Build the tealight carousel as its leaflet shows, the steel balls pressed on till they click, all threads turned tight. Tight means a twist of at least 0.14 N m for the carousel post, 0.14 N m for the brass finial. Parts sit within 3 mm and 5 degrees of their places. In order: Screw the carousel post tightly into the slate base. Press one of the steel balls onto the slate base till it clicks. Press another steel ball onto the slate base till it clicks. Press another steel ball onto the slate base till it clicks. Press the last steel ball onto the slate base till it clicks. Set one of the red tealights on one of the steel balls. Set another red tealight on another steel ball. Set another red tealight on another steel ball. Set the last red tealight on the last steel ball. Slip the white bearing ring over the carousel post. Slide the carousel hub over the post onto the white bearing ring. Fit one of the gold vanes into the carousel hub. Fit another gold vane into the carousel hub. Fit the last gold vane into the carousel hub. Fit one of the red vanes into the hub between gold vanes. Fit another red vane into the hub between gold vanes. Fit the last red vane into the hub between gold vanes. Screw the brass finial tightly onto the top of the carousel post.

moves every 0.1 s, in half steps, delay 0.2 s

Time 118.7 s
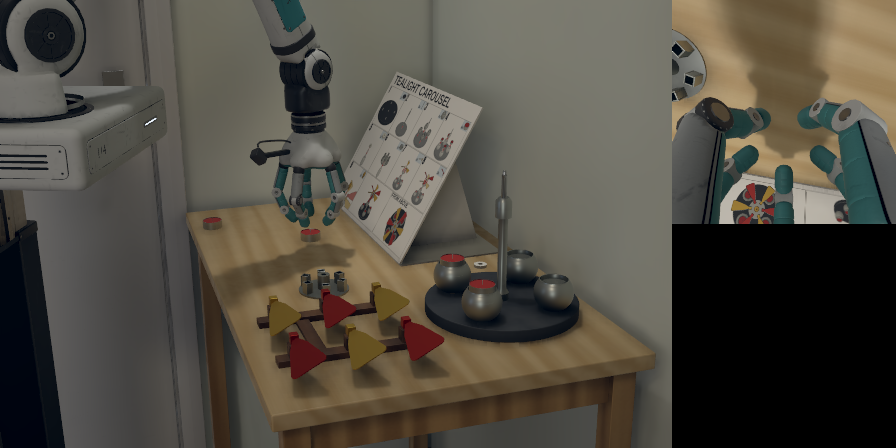C518 R482623649501600499544500590050t500467646i531490647m520527647r481527647l469490647e445474609

R417504572502528501500
R417504572502528501500
R417504572502526501500
R419502573502526501500
R417504572502528501500
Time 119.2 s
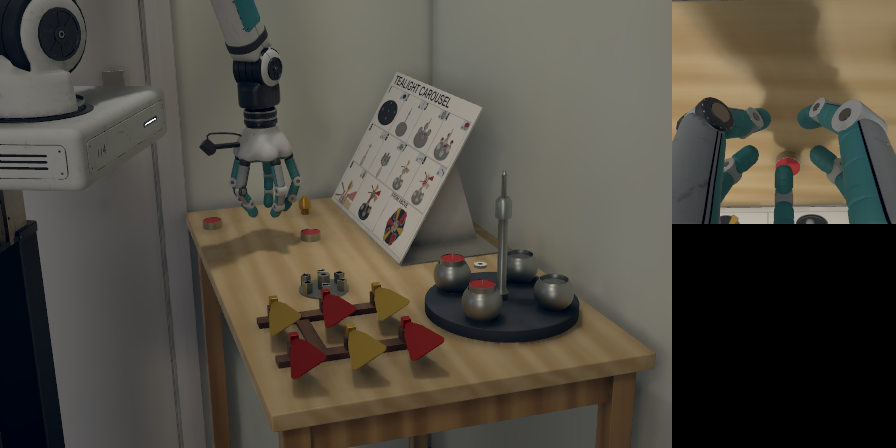C518 R459625669501600500565500576050t500467646i531490647m520527647r481527647l469490647e433476621

R416504573502528501500
R419504573502526501500
R430506563500518500500
R445508552502510501500
R467516531502504501500
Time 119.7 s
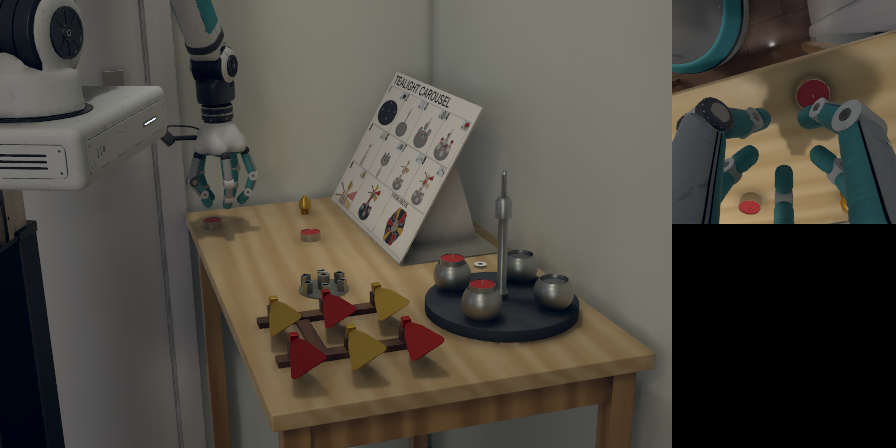C518 R438627688501600499581500558050t500467646i531490647m520527647r481527647l469490647e420482630

R485522511
R497516501
hold
R501500498
hold
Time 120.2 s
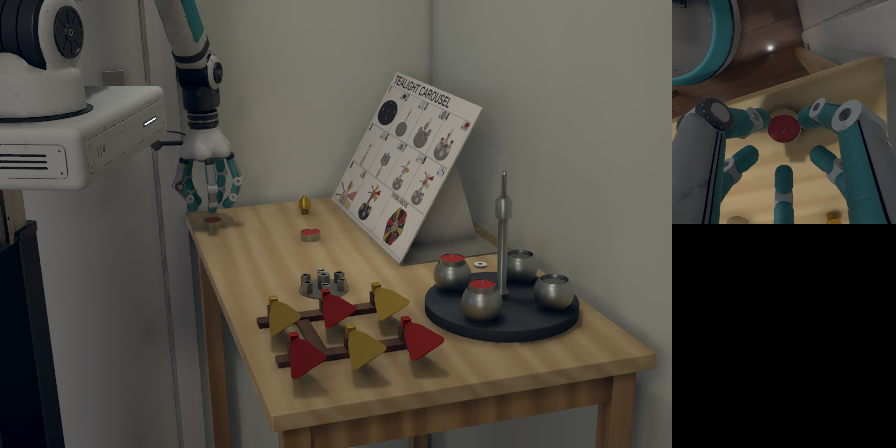C518 R433631693500600500582500557050t500467646i531490647m520527647r481527647l469490647e418486634

R499500497
R502510497
R504522498
R502530497
R501530498
R501524498
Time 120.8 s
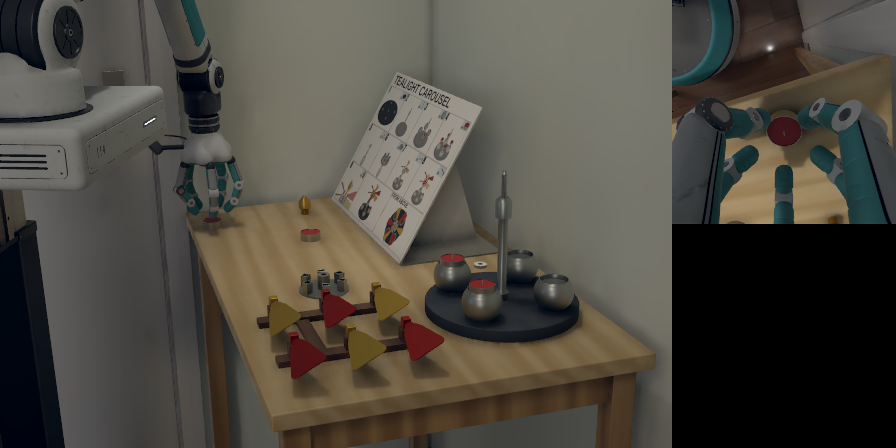C518 R434633693500600500582500557050t500467646i531490647m520527647r481527647l469490647e419488635

R501518498
R499510497
hold
hold
Rt500501500i498501500m499499500r502498500l503501500
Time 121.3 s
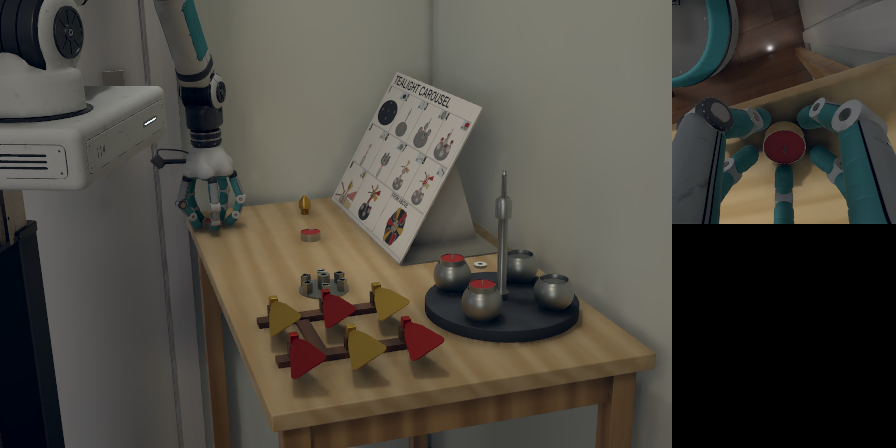C518 R434640693500600500582500557050t500467646i531490647m520527647r481527647l469490647e419492637

Rt500505500i495502500m497496500r504495500l506502500
Ri495502500
Rt500505500i495502500m497496500r504495499l506502499
Rt500505500i495502500m497496500r504495499l506502499
Rt500505500i495502500m497496500r503495500l506502500
Rt500505500i494502500m497496500r501498500
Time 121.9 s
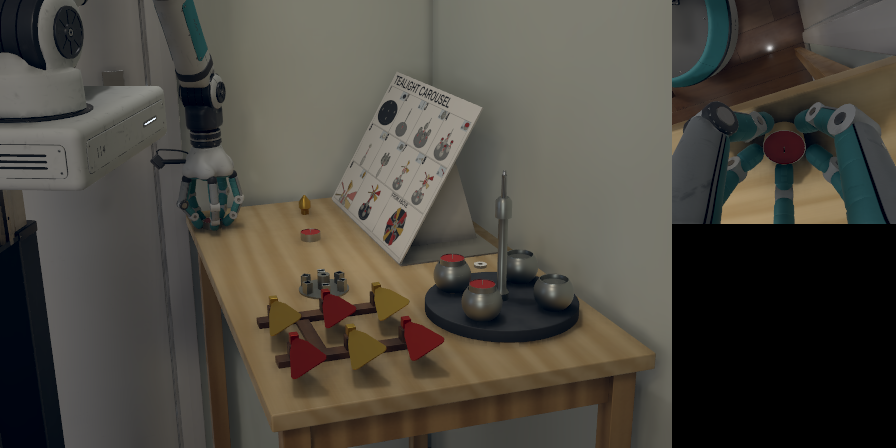C518 R434640693500600500582500557038t500473646i526492647m517523647r485521647l475492647e419492637

Rt500501500i497501499m499498499r501498499l502500499
Rt500504498i492502496m496494497r504494496l507502496
Rt500504497m496494496r505493496
R499496497r504494497
R502482494m496495497
